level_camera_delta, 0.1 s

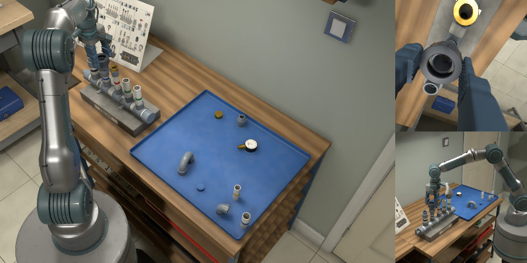R -369 978 1119, 1 100 1, -51 1 -86, 55. Base. Camera 1209, 1 78 63, 100 -1 0

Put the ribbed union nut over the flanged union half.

R500515500500500500491 B500500500
